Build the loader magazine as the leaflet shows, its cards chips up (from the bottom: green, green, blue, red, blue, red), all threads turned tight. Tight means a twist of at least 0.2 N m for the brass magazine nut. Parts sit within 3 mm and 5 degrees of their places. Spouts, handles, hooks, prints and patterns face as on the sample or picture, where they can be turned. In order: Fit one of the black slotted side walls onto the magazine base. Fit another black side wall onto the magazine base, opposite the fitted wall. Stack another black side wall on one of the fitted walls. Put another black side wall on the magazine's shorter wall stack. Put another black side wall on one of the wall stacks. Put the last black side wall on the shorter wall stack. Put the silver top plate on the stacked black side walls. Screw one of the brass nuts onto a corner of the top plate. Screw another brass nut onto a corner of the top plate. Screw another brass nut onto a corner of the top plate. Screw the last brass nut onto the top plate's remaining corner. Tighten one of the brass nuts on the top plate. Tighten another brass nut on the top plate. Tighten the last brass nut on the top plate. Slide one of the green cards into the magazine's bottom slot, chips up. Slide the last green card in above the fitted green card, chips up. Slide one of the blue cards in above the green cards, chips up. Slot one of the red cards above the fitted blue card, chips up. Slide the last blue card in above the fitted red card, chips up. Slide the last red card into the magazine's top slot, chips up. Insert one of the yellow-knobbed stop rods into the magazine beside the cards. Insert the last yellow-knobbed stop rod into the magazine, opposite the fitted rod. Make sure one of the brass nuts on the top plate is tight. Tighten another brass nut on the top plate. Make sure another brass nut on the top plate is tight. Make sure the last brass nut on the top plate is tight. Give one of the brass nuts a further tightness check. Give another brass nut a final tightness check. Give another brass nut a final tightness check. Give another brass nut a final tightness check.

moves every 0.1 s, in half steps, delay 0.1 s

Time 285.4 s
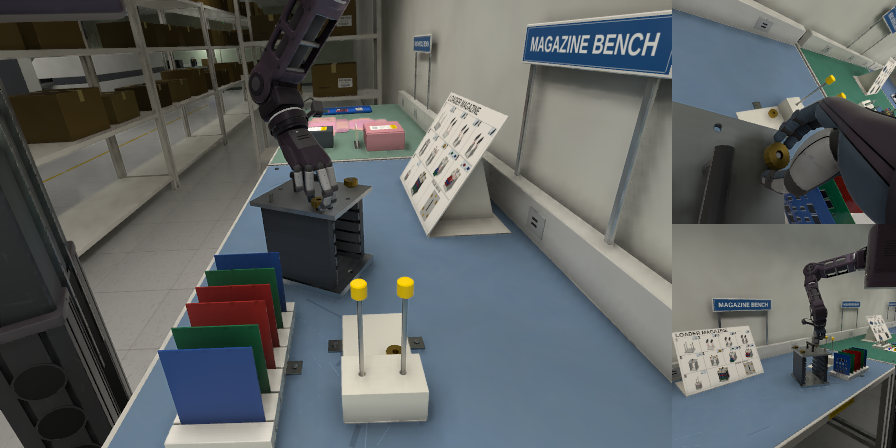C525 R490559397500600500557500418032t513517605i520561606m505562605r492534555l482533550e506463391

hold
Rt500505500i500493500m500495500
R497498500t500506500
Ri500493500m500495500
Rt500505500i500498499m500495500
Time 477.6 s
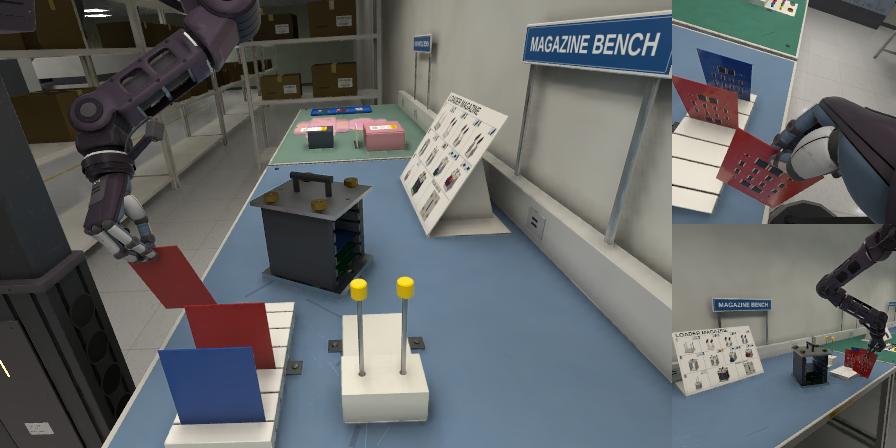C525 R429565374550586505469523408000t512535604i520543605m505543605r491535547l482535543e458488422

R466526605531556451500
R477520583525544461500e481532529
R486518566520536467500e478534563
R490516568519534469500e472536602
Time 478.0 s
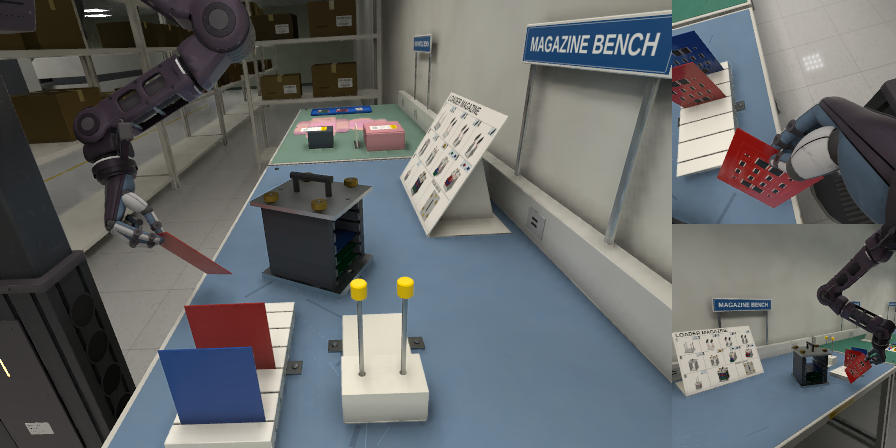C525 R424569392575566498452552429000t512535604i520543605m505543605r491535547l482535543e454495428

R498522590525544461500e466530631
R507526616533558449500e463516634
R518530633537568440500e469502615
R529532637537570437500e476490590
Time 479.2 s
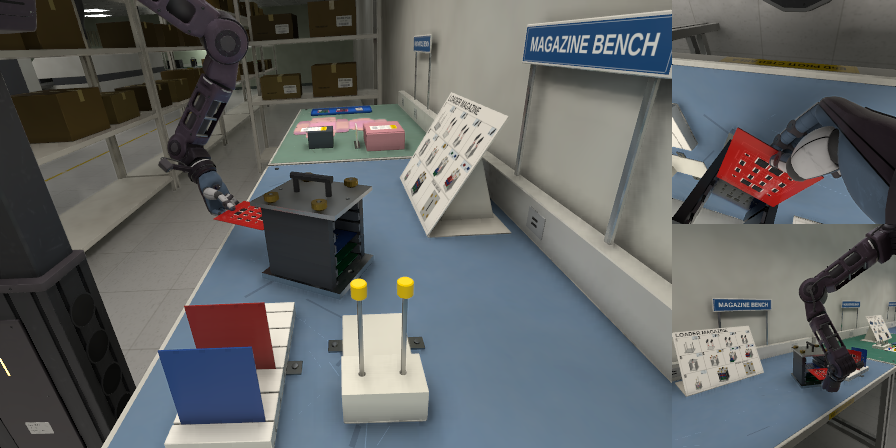C525 R441580442574510434495599509000t512535604i520543605m505543605r491536547l482535543e444494468

hold
hold
hold
hold
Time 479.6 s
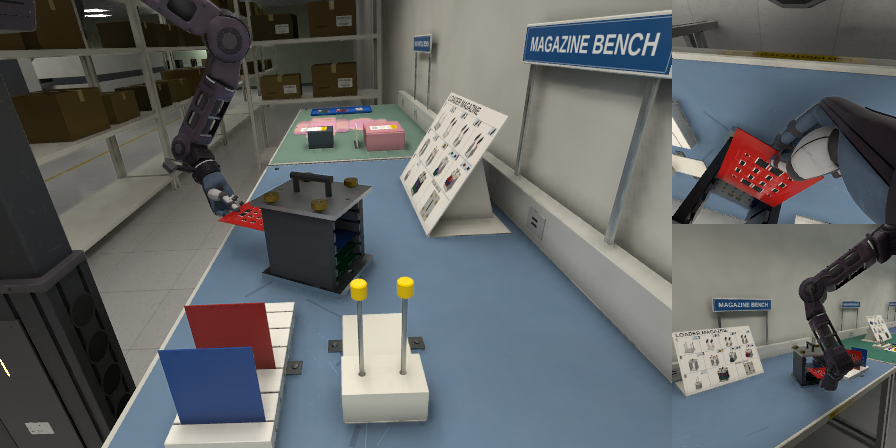C525 R442580441575510434495599510000t512535604i520543605m505543605r491536547l482535543e444494467

hold
R498500496
hold
hold
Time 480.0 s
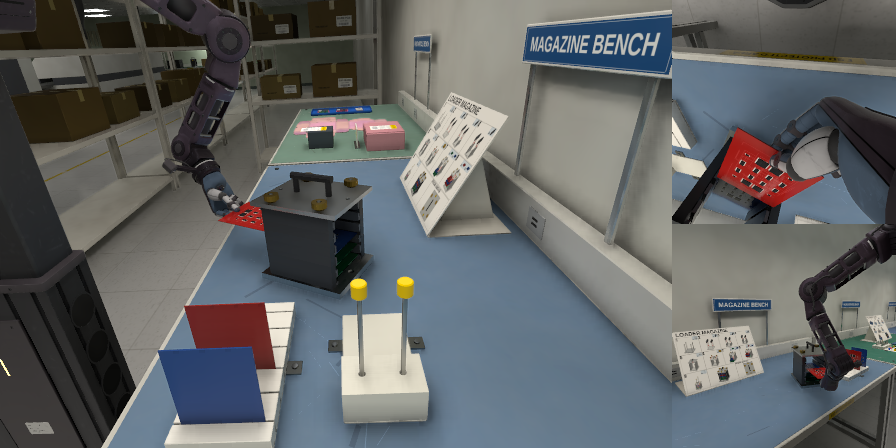C525 R442580440575511434494599510000t512535604i520543605m505543605r491536547l482535543e444494467

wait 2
R503500497496500499500
R505500497491502498500
R510500495490502499500
R510500495
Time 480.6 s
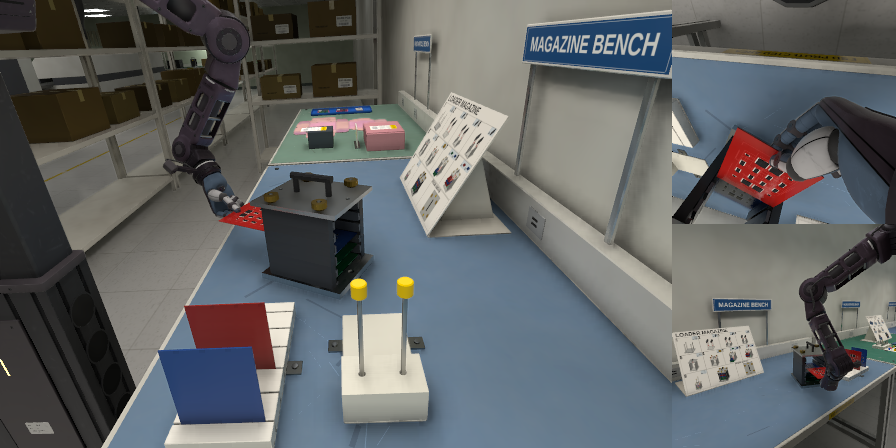C525 R443580440574508434495600506000t512535604i520543605m505543605r491536547l482535543e443495467

R511500493
R511500493
R509498492
R509498492
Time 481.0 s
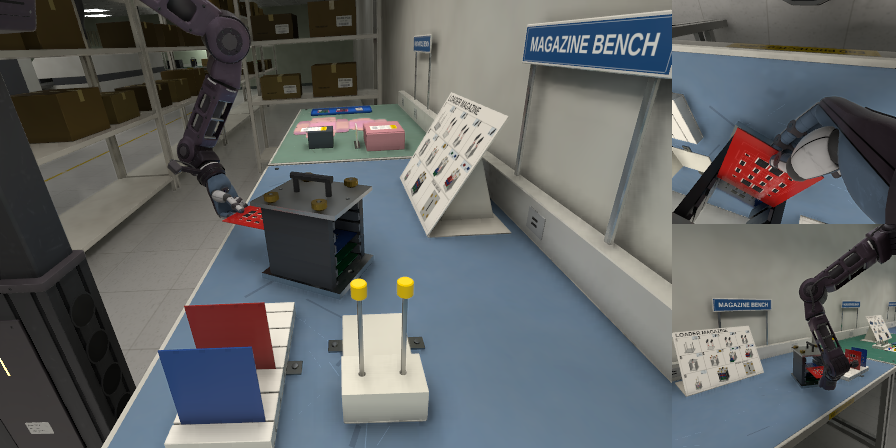C525 R445581439574507433495600505000t512535604i520543605m505543605r491536547l482535543e444494466

hold
hold
R500500500
hold
hold
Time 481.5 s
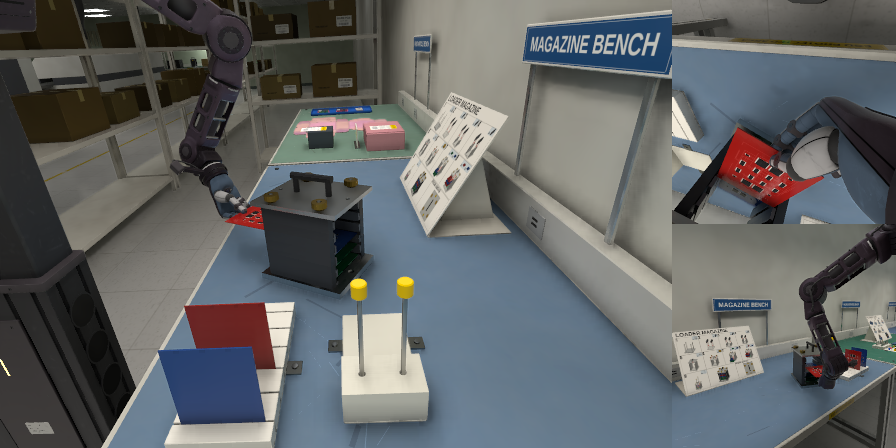C525 R446581438574507433495600505000t512535604i520543605m505543605r491536547l482535543e445494466

R517498489503500503500t505533479i495480488m498483489
R536498478505500507500t504528485i496483491m499486492
R557496467507500511500t503524488i496486492m499488493
R565498463508500515500t503521490i497487493m499490494e548464449
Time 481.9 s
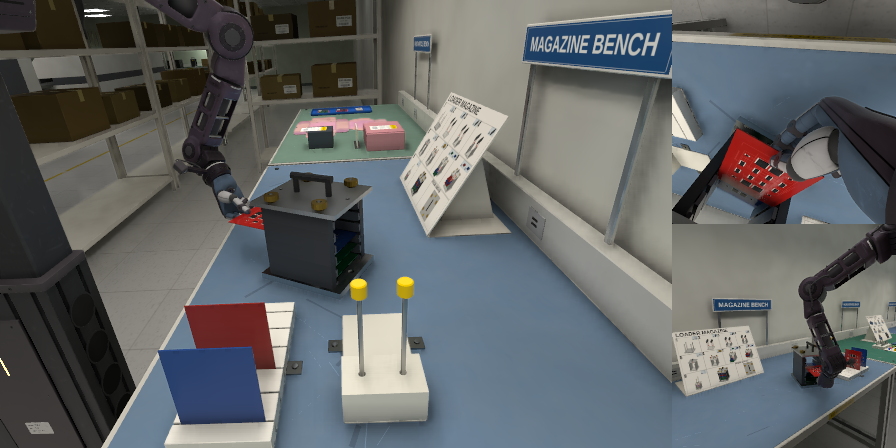C525 R451581436574510433492599507000t512535604i519543605m505543605r491536547l482535543e449491462

R569496461508500515500t503519492i497488495m499490495e549464439
R568498463508500512500t502518492i496489495m500491495e542468438
R558498468505500507500t502516493e529476454
R545498475i498490495
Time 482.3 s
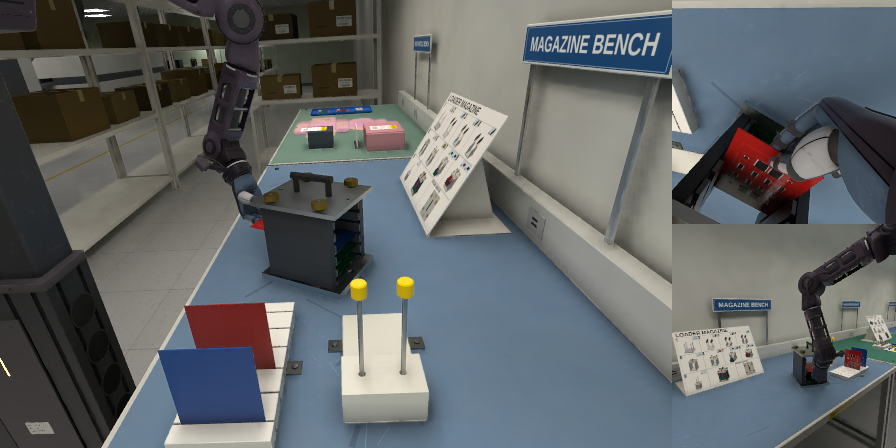C525 R464581428573520434483598511000t512534604i518543605m503543605r491536547l482535543e457485452

R524498487t503515494i500491496m500492496
Rt502515494m499494497
R500500500i497490496
Rt501514495
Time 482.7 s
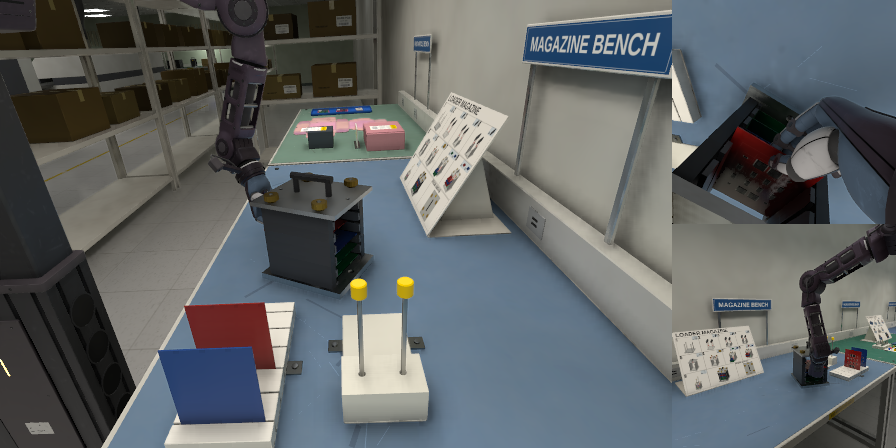C525 R469580426572521434483598512000t512534604i520543605m505543605r491536547l482535543e458484450

Rm500493496
Rt501507498i500495498m500496498
Rt501500500i501500500m499500500
Rt500498500i501503500m500502500
Rt500496500i500504500m500504500
Rt500493499i500510500m500509499r500500501l500500501
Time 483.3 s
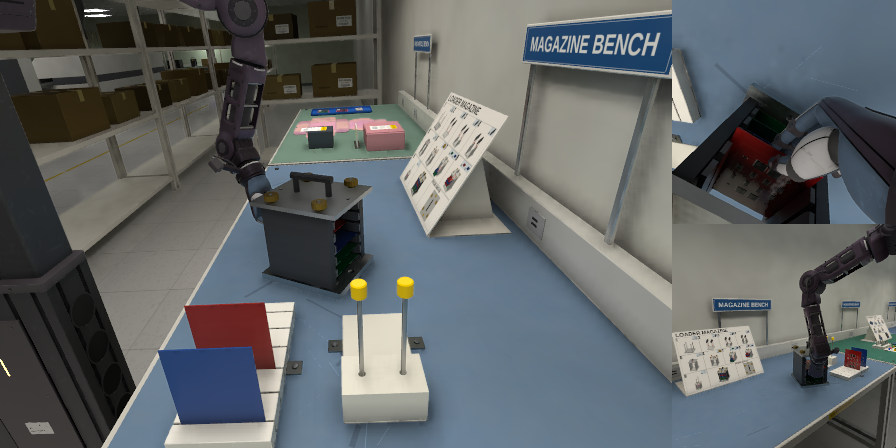C525 R469581426572521434483598512001t512532605i520545606m505545606r491536547l482535543e458484450

Rt500494500i500508500r500500503l500499504
Rt500497500i500505500m500505500r500499503
Ri500501500r500498505l500499502
Rr500499503l501498503
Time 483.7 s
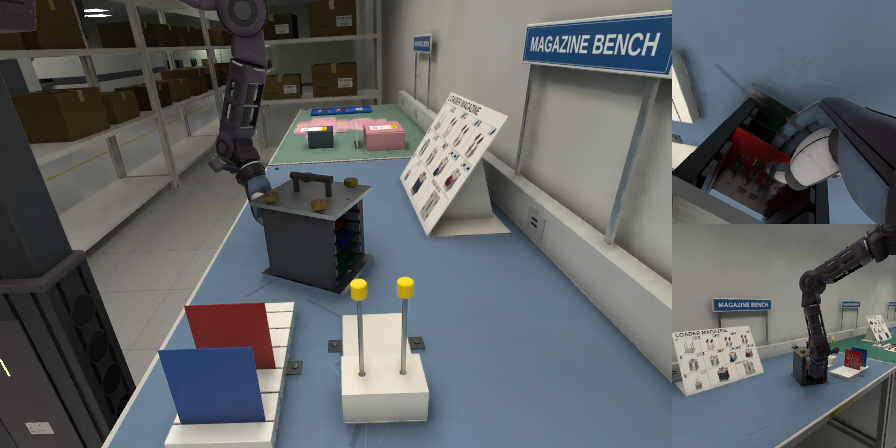C525 R469581426572521434483598512014t512526604i520553606m505553605r492535550l482534546e458484450

Rr500500503l501499503
R492498504r500500502
R482498509
R473496514r500500501l500500501
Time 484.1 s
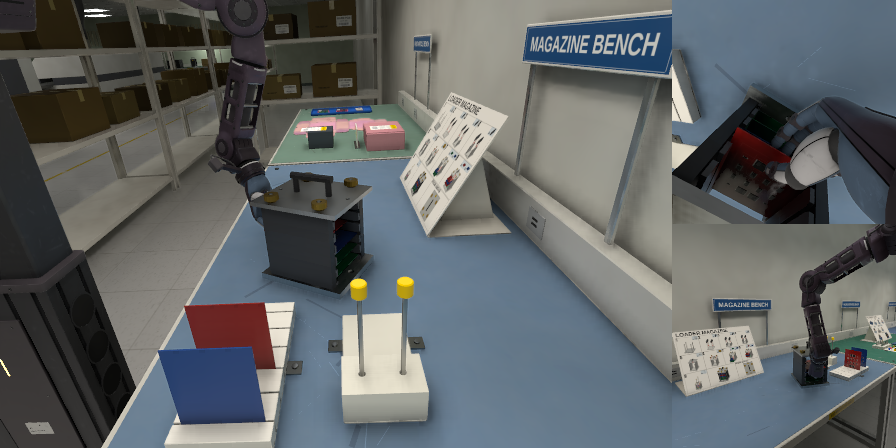C525 R468581426572521434483598512014t512526604i520553606m505553605r492534554l482532549e458484450

R470490511r500500501
R474484507
R483478499r500499501
R491480495
